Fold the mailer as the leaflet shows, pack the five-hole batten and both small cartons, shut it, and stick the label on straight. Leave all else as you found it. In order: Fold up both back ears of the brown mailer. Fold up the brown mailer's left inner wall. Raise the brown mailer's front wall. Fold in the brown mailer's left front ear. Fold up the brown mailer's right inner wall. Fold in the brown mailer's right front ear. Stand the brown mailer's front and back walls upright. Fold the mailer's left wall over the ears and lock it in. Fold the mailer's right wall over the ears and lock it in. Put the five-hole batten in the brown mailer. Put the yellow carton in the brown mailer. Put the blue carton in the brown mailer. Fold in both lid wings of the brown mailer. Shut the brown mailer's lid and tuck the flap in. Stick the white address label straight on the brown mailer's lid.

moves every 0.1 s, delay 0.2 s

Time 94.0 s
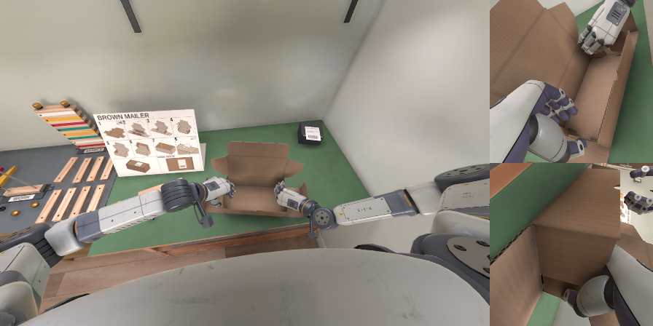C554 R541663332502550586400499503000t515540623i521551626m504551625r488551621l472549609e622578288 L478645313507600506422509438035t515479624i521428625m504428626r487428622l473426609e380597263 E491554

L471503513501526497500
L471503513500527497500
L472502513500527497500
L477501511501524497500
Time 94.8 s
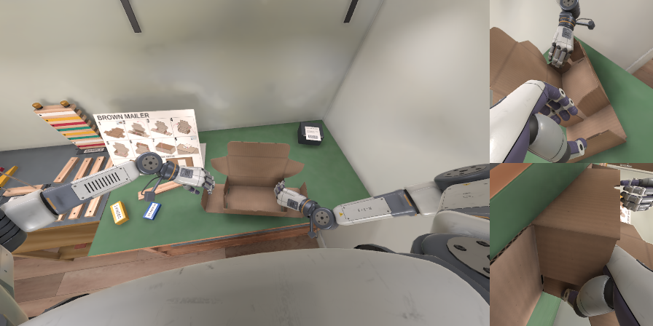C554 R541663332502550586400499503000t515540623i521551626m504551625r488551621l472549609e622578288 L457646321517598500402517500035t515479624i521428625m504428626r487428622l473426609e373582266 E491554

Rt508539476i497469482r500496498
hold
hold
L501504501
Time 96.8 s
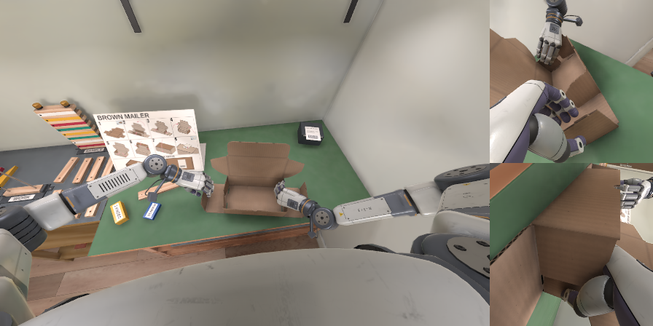C554 R541663332502550586400499503000t515540623i521551626m504551625r488551621l472549609e622578288 L456657323518598499402518506027t515474624i521432625m504433626r487432622l473429609e377587268 E491554

L501508501t500496500i500505500m500506500r500505500l500505500e502500503
Lt500496500i500505500m500506500r500505500l500506500
Lt500495500i500505500m500506500r500505500l500506500
Lt500495500i500505500m500506500r500505500l500506500
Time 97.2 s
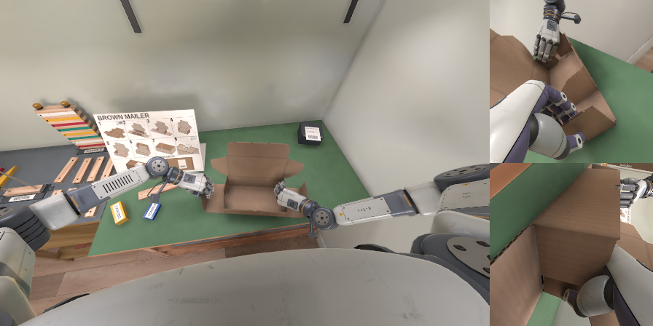C554 R541664332502550586400499503000t515540623i521551626m504551625r488551621l472549609e622578288 L456660323518598499402518506016t515469624i521438625m504439626r487438622l472435610e378588269 E491554

Lt500495500i500505500m500506500r500505500l500506500
L500501501t500495500i500505500m500505500r500505500l500506500
Lt500495500i500506500r500505500
L501500501499500501500t500492497i499504498m500503498r500507500l500506500
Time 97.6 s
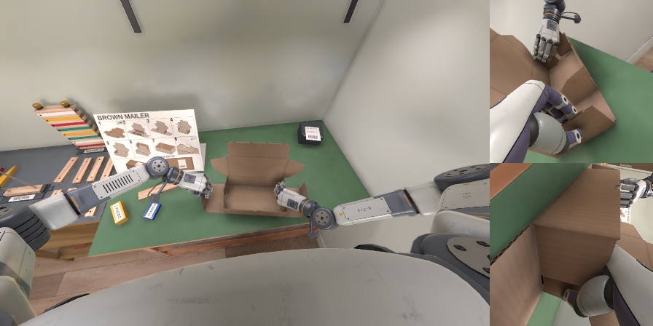C554 R541663332502550586400499503000t515540623i521551626m504551625r488551621l472549609e622578288 L456660323518598499402518506003t515464625i521445626m504447626r487445622l472443610e378588269 E491554

L502499501499500502500t503476489i499511494m500507495
L504495501500500504500t505461477i498518489m501511493r501506497l501503499
L507491500500500506500t506457474i498519490m501511494r502508496l502503499
L512486500500499510500m500511494l502504498
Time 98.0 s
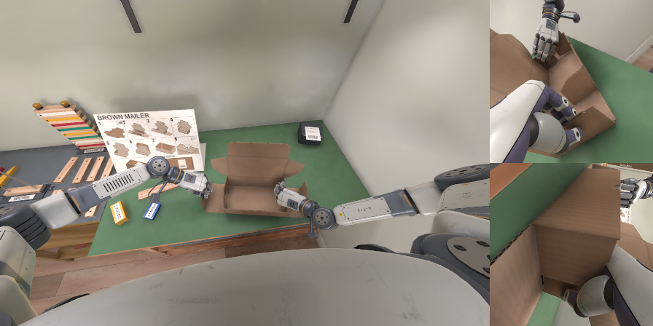C554 R541663332502550586400499503000t515540623i521551626m504551625r488551621l472549609e622578288 L456660323516599499402516506000t515462624i521449624m504449625r487449623l472448610e378588270 E491554

L516483500500499513500t506459475m499512494r502507497
Rt509539476i497468481m501493497r501497499 L520482501501499516500
L523482501501499517500m503511494
L525484500501499517500
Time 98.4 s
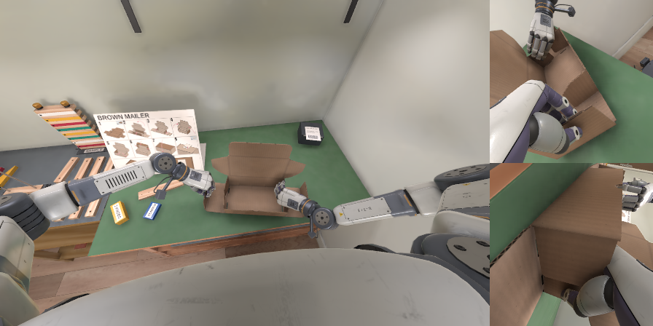C554 R542663332503550586400499503000t515540623i521551626m504551624r488550620l472549609e622578288 L460654323501600500400501507000t515462624i522450624m502450625r487449622l472448610e379583274 E491554

L525486500501499516500
L521490501501499513500
L515493501501499509500
L508497501501499505500
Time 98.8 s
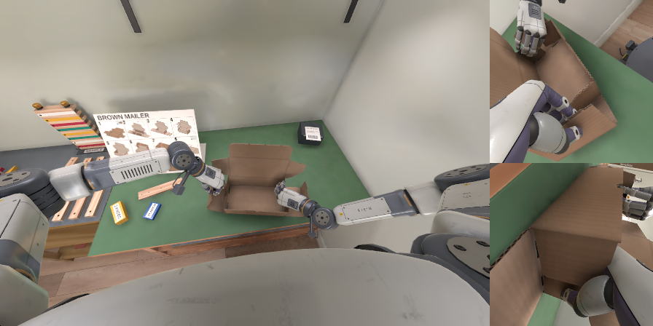C554 R542664332503550586400499504000t516540624i521551626m504551625r488550620l472549609e622578288 L467649322478598501403478507000t515461624i522450624m502450625r488449622l472448610e385578285 E491554

hold
hold
hold
L501501502500499498500t502477490i499509496m502506497r500504498l501502499
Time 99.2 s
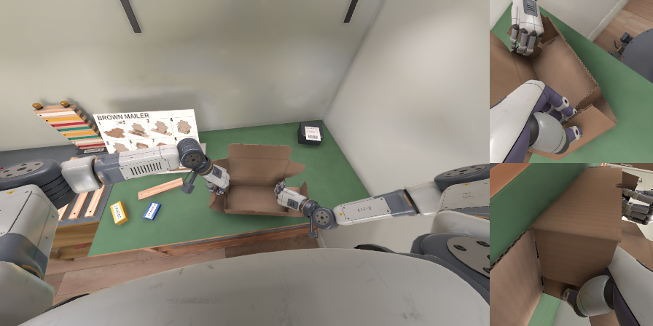C554 R542664332503550586400499504000t516540624i521551626m504551625r488551621l472549609e622578288 L470647322472596502404472507000t515461624i522450624m502450625r488449622l472448610e390576290 E491554

L500501502500499496500t500501500i500501500m500501500r500501500l500499500
L498502502500499494500t500502500i500498500m499498500r500498500l500498500
L497502502500499493500t500503500i500496500m499496500r500495500l500497500
L496503503500499492500t500508499i501488500m498486500r500483501l500483500
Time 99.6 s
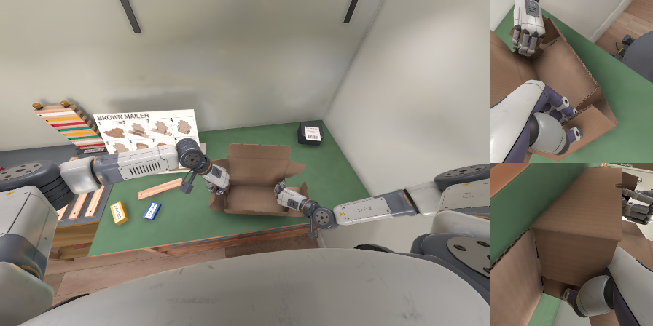C554 R542664332503550586400499503000t516540624i521551626m504551625r488551621l472549609e622578288 L470647322475597501404475507000t515464624i522449625m502449625r487449622l472447610e389577290 E491554

L495503503500499492500t500521499i500476500m499477500r500478500l500473499
L494504502500499490500t500532499i499469501m500470500r499470500l502474500
L492505502499499489500t500535500i499464501m501471501r499469499l500474497e488504485
L491506501499499488500t500525499i499473500m501475501r500475500l500476493
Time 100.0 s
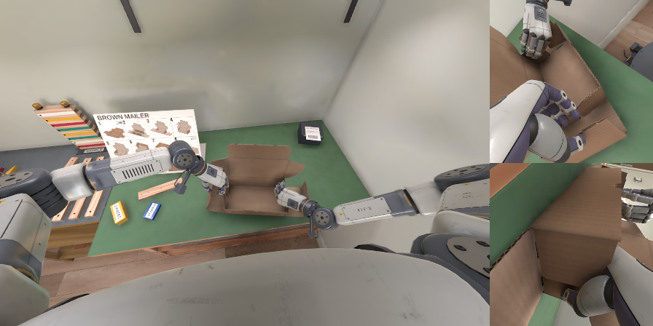C554 R542664332503550586400499503000t516540624i521551626m504551625r488551621l472549609e622578288 L469648323485599501401485506033t515479624i522431625m500431625r487430623l472425610e386579285 E491554

L491506502499499487500t500515498m503478499r502482499l500485494
L490506501500499486500i500492498m503486499r502489499l500491495
L491506502500499486500r501493499
L491506502500498486500
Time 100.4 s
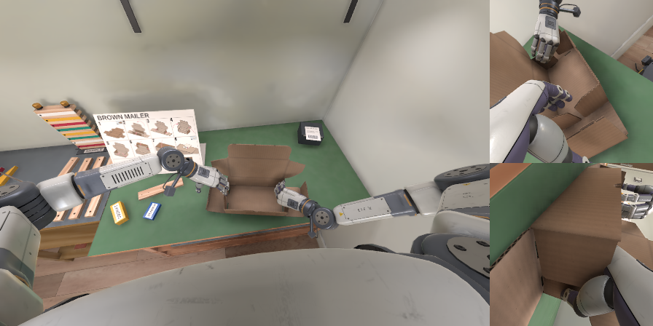C554 R541664332503550586400499503000t516540624i521551626m504551625r488551621l472549609e622578288 L466650323502600500400502504096t515510623i521398625m503397626r487398622l472399604e381581279 E491554

L492507502499498486500
L493507501499499487500
Rt508539476r500498499 L494506501500499487500
L495506501500499487500
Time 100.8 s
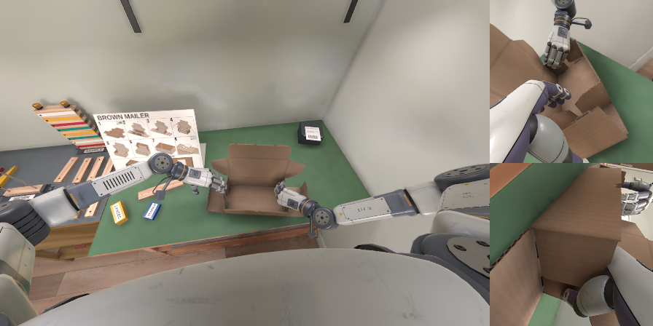C554 R542664332503550586400499503000t516540624i521551626m504551625r488551621l472549609e622578288 L463653324521598500402521502096t515512623i521395624m504394625r488393622l473399604e378586271 E491554

L496506501500498488500
L497506501500498488500
L497506501500499488500
L497507501500499488500
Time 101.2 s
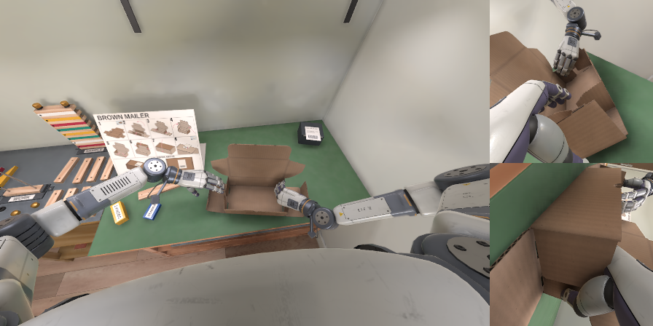C554 R542664332503551586400499503000t516540623i521551626m504551625r488551621l472549609e622578288 L462654324537593500407537501096t515512623i521395624m504394625r488393622l473399604e378592265 E491554

L498507501500499489500e506512495
L499507501499499490500
L500507501500499491500
L500507500500499492500
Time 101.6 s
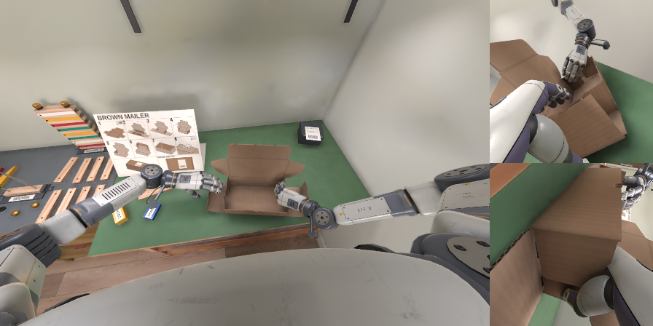C554 R542664332503551586400499504000t516540623i521551626m504551625r488551621l472549609e622578288 L461657324552586501414552499096t515512623i521395624m504394625r488393622l473399604e380597261 E491554

L499508500500500492500
L499507501500500492500
L500507501500499492500
L501507501500499493500
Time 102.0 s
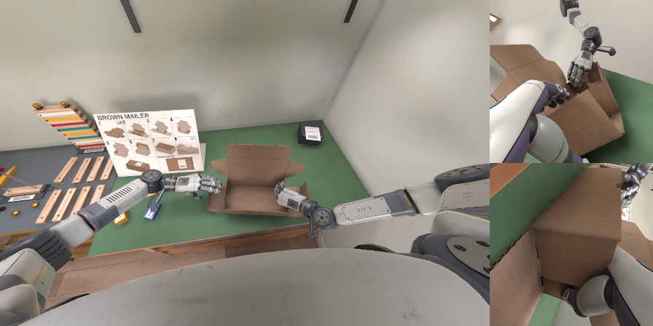C554 R542664332503551586400499504000t516540623i521551626m504551625r488551621l472549609e622578288 L461659324563578501422563499096t515512623i521395624m504394625r488393622l473399604e384603260 E491554

L502507500500500494500
Ri496467480r500499500 L502506501500500496500e510511498
L504506500500500497500e510511497
L506504501500500498500
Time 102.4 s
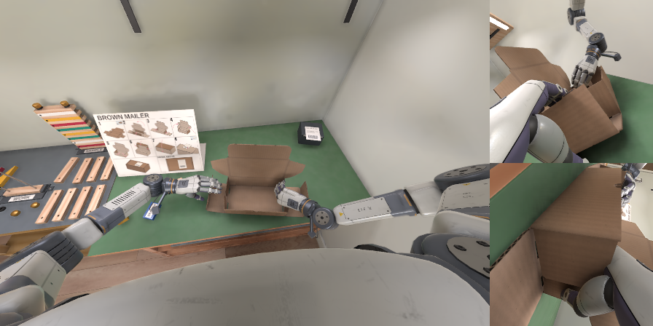C554 R542664332503551586400499504000t516540623i521551626m504551625r488551621l472549609e622578288 L462661324569573502427569498096t515512623i521395624m504394625r488393622l473399604e387606260 E491554

L509502500500500498500
L513500500
L515497500t500501500
L515492500
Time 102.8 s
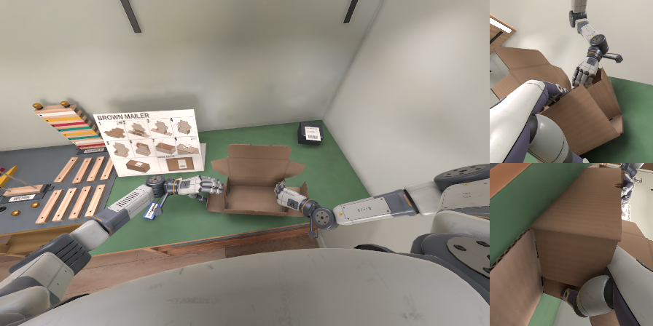C554 R542664332503550586400499504000t516540624i521551626m504551625r488551621l472549609e622578288 L464662324570571502429570498096t515512623i521395624m504394625r488393622l473398604e390609259 E491554

L514486501
L513483501
L515481501t500498501
L517482501t500497501
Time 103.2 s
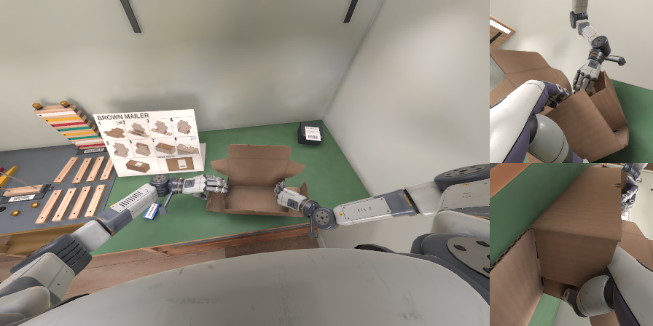C554 R542664332503551586400499504000t516540624i521551626m504551625r488551621l472549609e622578288 L470658324571571502429571498096t515515622i521395624m504394625r488393622l473398604e390609259 E491554

L519484500t500495502
L520487500e500498505
L520490500t500495502e501499506
L517494500e503500505
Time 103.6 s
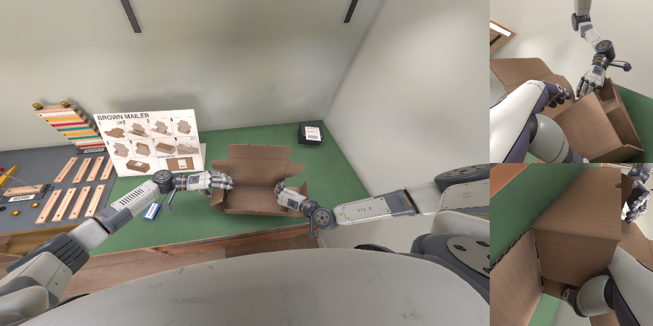C554 R542664332503550586400499504000t516540624i521551626m504551625r488551621l472549609e622578288 L476651324570571502429570498096t515514622i521395624m504394625r488393622l472398604e389608259 E491554

L513497500t500496501
L507499500
hold
hold
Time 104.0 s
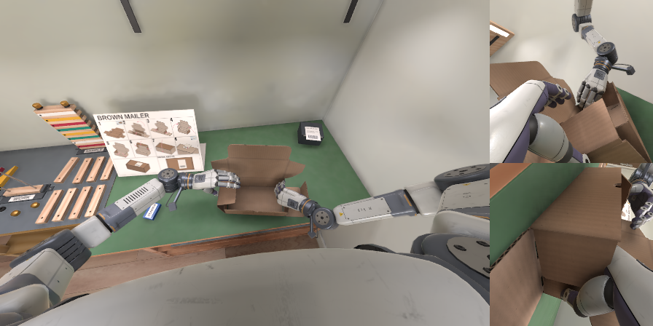C554 R542664332503551586400499504000t516540624i521551626m504551625r488551621l472549609e622578288 L482649324571571502429571498096t515512623i521395624m504394625r488393622l472398604e390608261 E491554

hold
Lt500498501
hold
hold
Lt500497501i500508502m500506500r500506500l500506503
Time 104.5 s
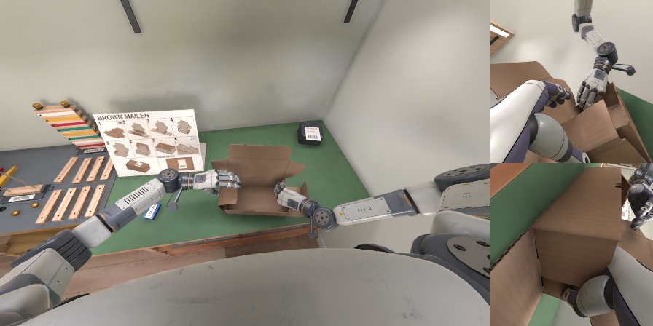C554 R542664332503550586400499504000t516540624i521551626m504551625r488551621l472549609e622578288 L482649324571571502429571498096t515511623i521395624m504394625r488393622l472398603e390608261 E491554

L501501501t500499501i500517502m500512500r500512500l500511505
L500502501500501499500i500515501m500512500r500511500l500511505
Lt500501500i500510500m500512500r500511500l500511502
L500503501500502499500i500509499m500512500r500511500l500505501
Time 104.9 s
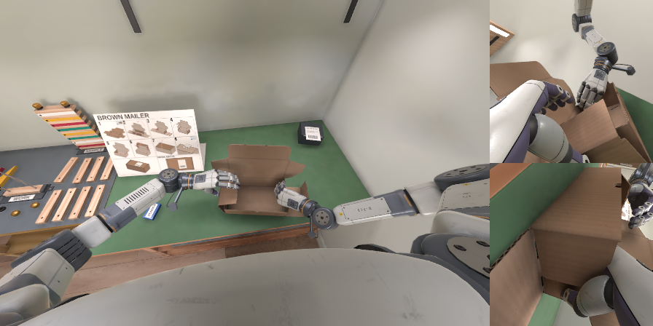C554 R542664332503550586400499504000t516540624i521551626m504551625r488551621l472549609e622578288 L482649324571571502429571499089t515511623i521410626m504404625r488404622l473409609e390608261 E491554

L500503500i500503500m500511500r500511500l500504500
L500503500500502499500i500504500m500505500r500504500
L500503500t500495502m500500499r500507500l500504500
L500503501499501498500t500480504i499510499m500502499
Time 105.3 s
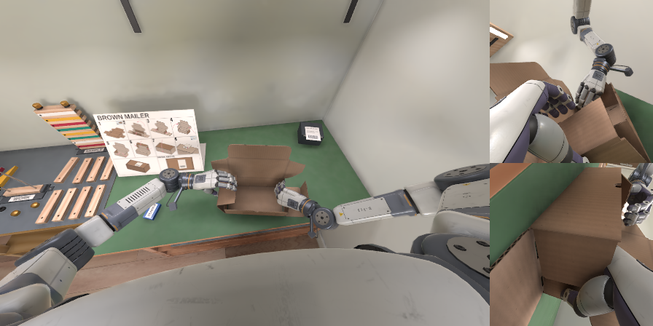C554 R542664332503551586400499504000t516540624i521551626m504551625r488551621l472549609e622578288 L482650323571570501430571500082t515513623i521416626m504417625r488415622l473416610e391609261 E491554

L500503501499501498500t501462505i499518498m500507499
L500502500500502498500t501462503i499517497m500508499
L500502500t501476500i500511498m500508499r500501500l499501500
Ri496466480m500495498r500496498 L500502500500502499500t501491498i500504499m500506499r500507500l499507500
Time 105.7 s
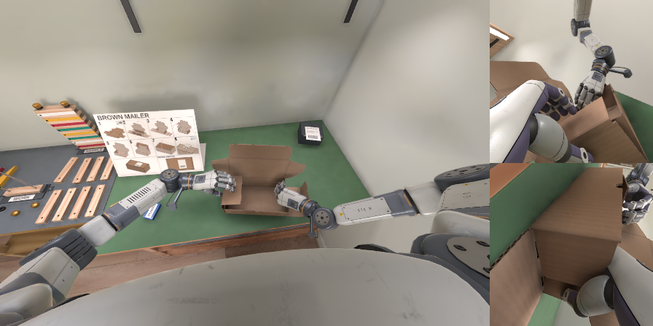C554 R542664332503550586400499504000t516539624i521551626m505551625r488551621l472549609e622578288 L482651323573569499431573501050t515491627i520430624m504421624r488421622l473419610e392609262 E491554

L501503501t500502498i500499501m500503500r500508500l500508500
L501503501500502499500t499504498m500503501r500508500l500508500
Lt499494497i500513501m500517501r500517500l500516500
L500502501500501499500t499498498i501500502m500503501r499509501l499511501
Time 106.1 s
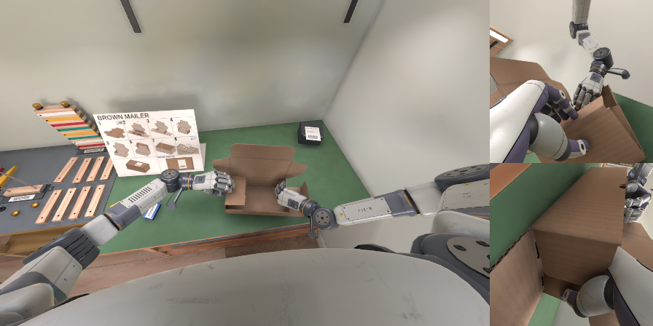C554 R542664332503550586400499504000t516539624i521550626m504550625r487549620l472549609e622578288 L481651323573568497432574502036t516483626i520436624m504428624r488428622l473426610e393610262 E491554

Lt499504499i501480501m500486501r500485499l500486499
Lt499506499i501473499m500483500
Lt499506500i500483499m500488500l501484499
Li500497500l501494499
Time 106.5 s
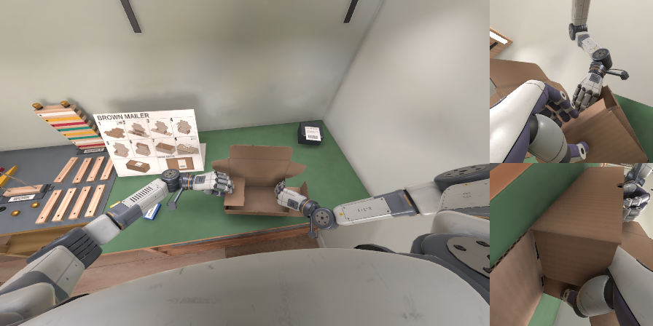C554 R542664332503551586400499504000t516539624i521550626m504550625r487550620l472549609e622578288 L481652323574567497433574503045t515486624i521427626m504426626r487428622l471427610e394610263 E491554

hold
Lt500499500i500502500l500499500
Lt500498500
L501501500t500497500
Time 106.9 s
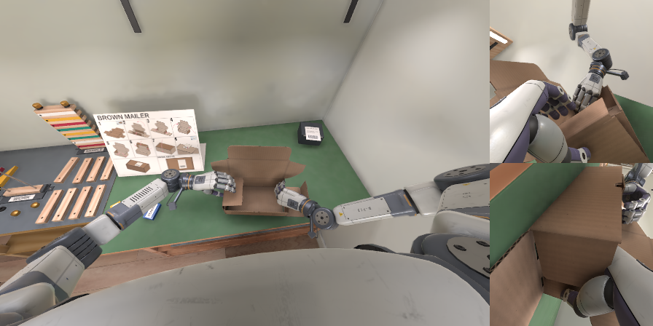C554 R542664332503551586400500504000t516539624i521550626m504551625r487550620l472549609e622578288 L481652323574567497433574503058t515491624i521418626m504419625r488418621l473416609e394610263 E491554

L502502500500500501500t499496500
L504503500
L506503501500501502500t500496500
Rt507540476r501495498 L506503501500501502500
L505503501500500502500t500497500
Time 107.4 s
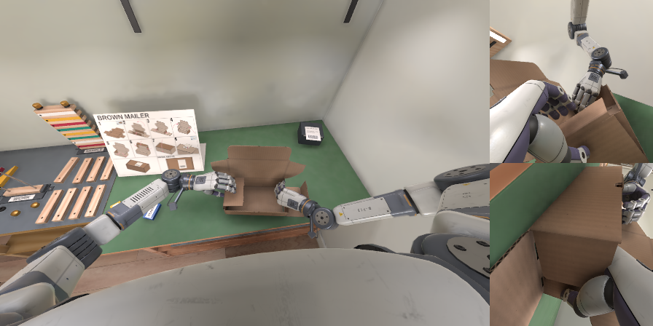C554 R542664332503551586400500504000t516539624i521550626m504551625r487550620l472549609e622578288 L482652323573568497432574503055t515489624i521419625m504419625r488418621l473416609e394610263 E491554

hold
hold
L504502500501500502500
L505502499502500504500
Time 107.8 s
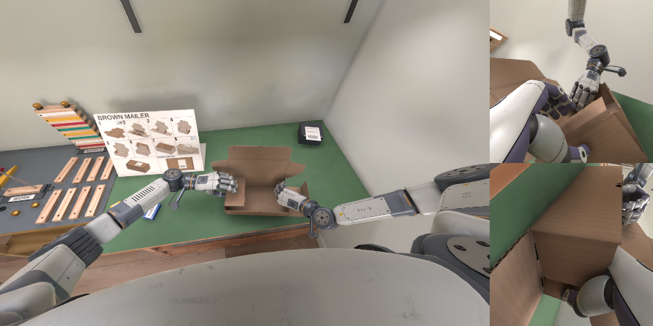C554 R542664332503551586400500504000t516539624i521550626m504551625r487550621l472549609e622578288 L483653323572570496430572504054t515488624i521419625m504419625r488418621l473416609e394610264 E491554

L506503498503499507500
L506504497503499510500
L507506496505499513500
L507507496506499514500e490487506
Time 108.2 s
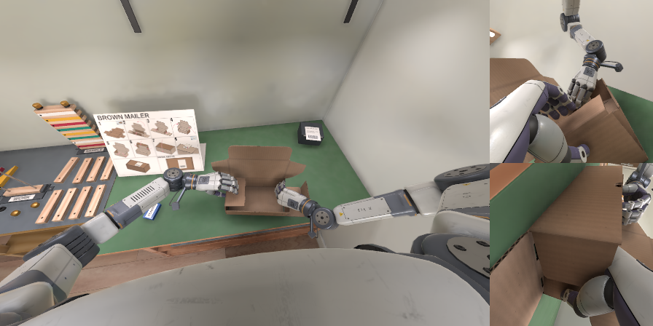C554 R542664332503551586400500504000t516539624i521550626m504551625r487550620l472549609e622578288 L484654323566575499425566505054t515487624i521419625m504419625r488418621l473416609e393609264 E491554

L507509497507498515500t500498501
L507509498508498515500
L507511498509498515500
L506512498509498514500
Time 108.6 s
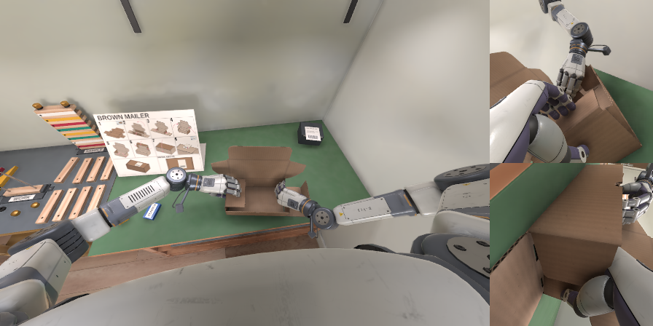C554 R542664332503551586400500504000t516539624i521550626m504551625r487550621l472549609e622578288 L485657322550586507414550508054t514488624i521419625m504419625r488418621l473416609e389604266 E491554

Rm500496498r502494497 L505513498509497513500t501497500
L505512498509497512500
L504510499507498509500
Rr500495498 L503508499505499506500t502496500i499501500e500492510
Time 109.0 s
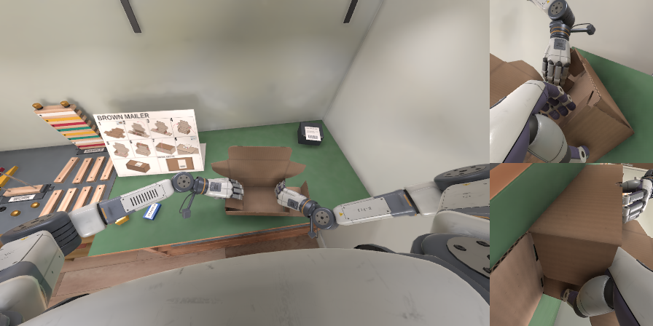C554 R542664332503551586400500504000t516539624i521550626m504551625r488550620l472549609e622578288 L486662321531593521405529510055t514489625i521418625m504419625r488418621l473416609e386598271 E491554

Le500496506
L502503500501500501500
hold
Rm500496499r502494497 Lt502495499
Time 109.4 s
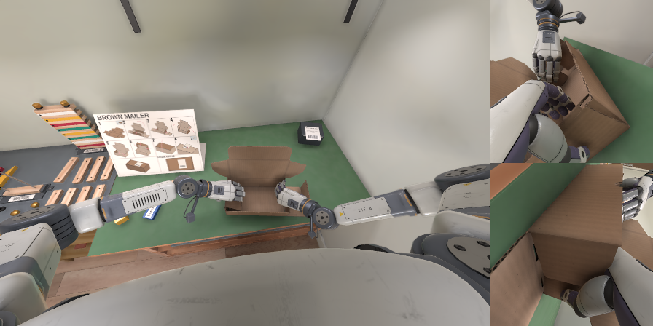C554 R542663332503551586400500504000t515539624i521550626m504551625r487550621l472549609e622578288 L486663321525593526403524510055t514489625i520419625m504419625r488418621l473416609e386596273 E491554

hold
Lt501500500i501500500m500505500r500505500l500505500
L500502500
Rr500495497 L499503500m500505500r500505500l500504500
L497504500501500500500t500499500m500505500r500505500l500504500
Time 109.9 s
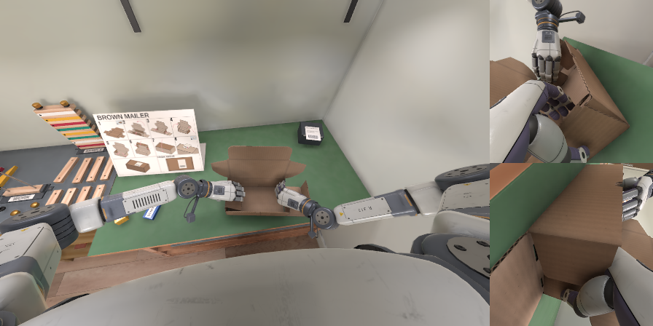C554 R542663332503551586400500504000t516539624i521550626m503551625r489550621l472549609e622578288 L486663321525593526403523510055t515490624i521419625m504421625r488421621l473419609e386596273 E491554

L496504501m500505500r500505500l500505500
L495505501502500499500t501492500i500504500m500502500r500502500l500503500
R500507499 L495505501m500501499
L495505501501500499500t500492500i500505500m500503499r500502500l500502500
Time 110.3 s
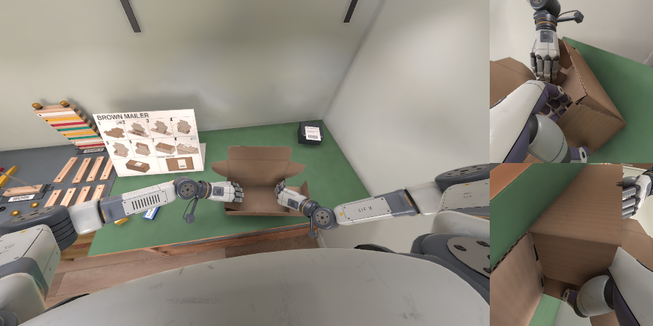C554 R542663332503551586400499504000t515539624i521550626m503551625r488550620l472549609e622578288 L485664321525593527403523511052t515489624i521419625m504426626r488427621l473424609e386596272 E491554

L496504501t500494499i500506500m500505499r500504500l500504500
L495504501501500499500t500494499i500507499m500506499r500504500
L495504501501501498500t501493499i499507499m500507499r500504500l500504500
L494504501t501493499i499508499m500507499
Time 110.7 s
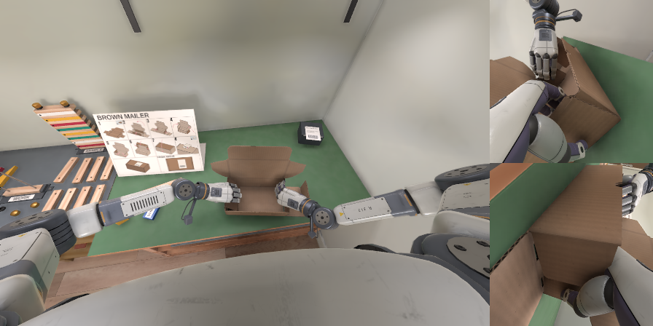C554 R542663332503551586400499504000t515539624i521550626m503551625r488550620l472549609e622578288 L484666321527592528404524511040t515481624i521424626m504427625r488430621l473428609e385597270 E491554

L494505501500501498500t501492499i500508499m500507498r500503500l500503500
L494505501500501497500t501492499i500509499m500508498r500503500
L495505501t502491499i500509499m501509498l500502500
L495504501499500498500t502491499i500510499m501509498r500503499l500502500
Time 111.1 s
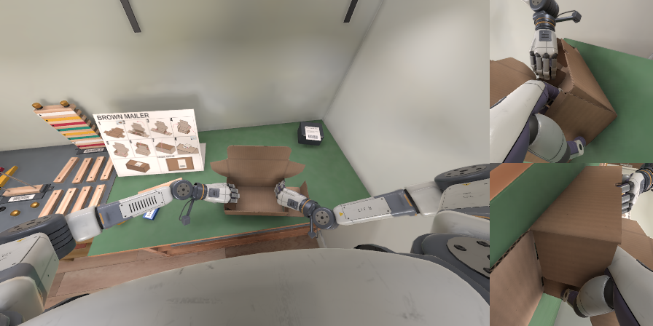C554 R541663332503551586400499503000t515539624i521550626m503551625r488550620l472549609e622578288 L482667321530591529405527513032t514476623i521427625m504429625r488432622l473431609e385599268 E491554

L496504501t502490498i500511498m500510497r500504499l500503500
Lt503489498i499512497m500511497l500503500
L498503501500500500500t503489498i499512497m500512497r500504499l500503500
Rt507539477r501494497 Lt504488498i499512497r500505499
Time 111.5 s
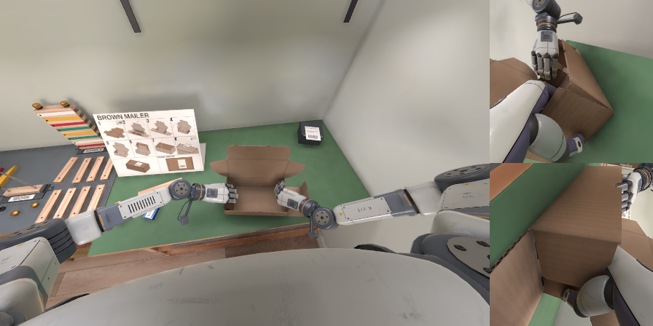C554 R541663332502551586400499503000t515539624i521550626m503551625r488550620l472549609e622578288 L481667322532590528405530513026t514472623i521430626m504432626r488433622l473434609e385600266 E491554

Lt504487497i500512497m501511496
Lt504486497i500512497
Lt504485496i500513497m500511496r501505498
Lt504484495i499513496
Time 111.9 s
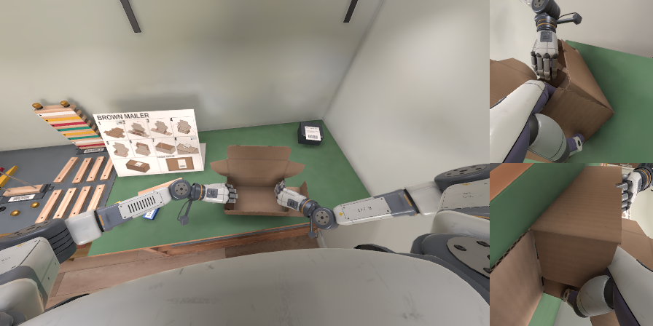C554 R541663332502551586400499503000t515539624i521550626m503551625r488550620l472549609e622578288 L481667322532590529405529514025t514471623i521431625m504433626r487435622l473436609e385600266 E491554

L499504501t504483495i499514496m500512495
L499505501t505482495
L499506500t505482494i499514495m501512495
L499508500t505481494i499515495
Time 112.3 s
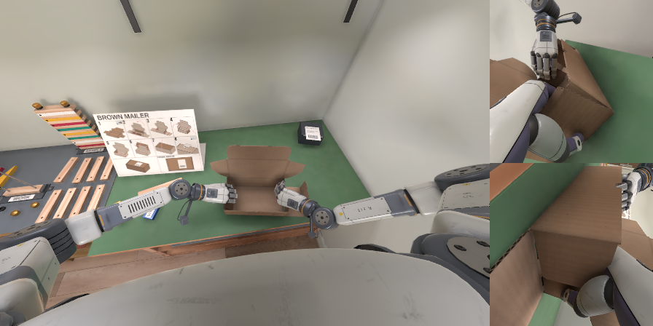C554 R541663332502551586400499503000t515539624i521550626m503551625r488550620l472549609e622578288 L481668322532590529405529514023t514470623i521432625m504434626r488435621l473436609e385600266 E491554

L499510500t506480493m501512495r500505499
Rm501495497 L499511500
L499511500t506479493i500516495m500513495l500502499
L499512500t504476491m500510496r500504499
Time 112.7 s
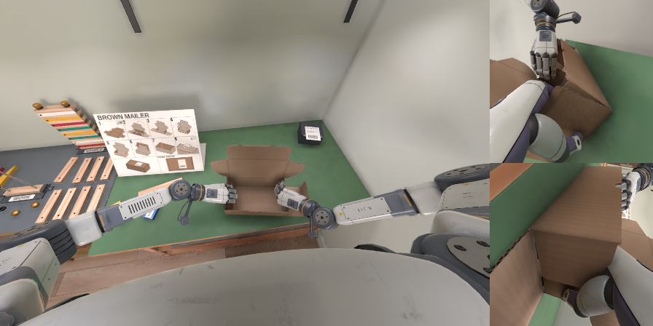C554 R541664332503551586400499503000t515539624i521550626m503551625r488550620l472549609e622578288 L481668322532590529405529514021t514469622i520432625m504434625r488435621l473436609e385601266 E491554

hold
L499512500t505475490m501511496l500501500
hold
L499512500t505474490i499518495
Lt506473489i499518494m500512496
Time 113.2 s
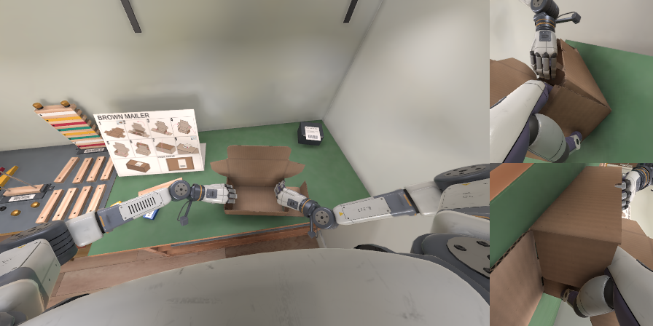C554 R541664332503551586400499503000t515539624i521550626m504551625r488550620l472549609e622578289 L481668322532590530405530514020t513468621i521432625m504434625r487435621l472436609e385601265 E491554

hold
Lt506471488i500520494
Lt506471487i500520493m501513495r501505499
Lt506472488i500519494
Lt505477491i500516495m501511496r501504499
L499512501t505482494i500514496m501510497
L499513501t504484495i500512497m501509497r500503499
L498514501t504486496
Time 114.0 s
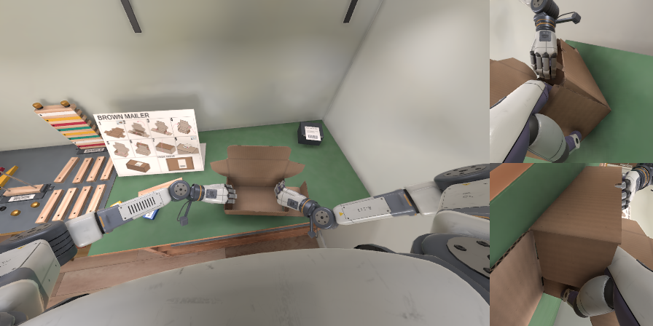C554 R541664332503551586400499503000t515539624i521550626m504551625r488550620l472549609e622578289 L480668322533590530406530514019t513467621i521432625m503433625r488434621l472435609e385601265 E491554

L498515501t504487496i500511497m501508497
L498516501t504488497r500502500
L497516501t504489498i500510498m500508498
Rr501493496 L497516500l500501500
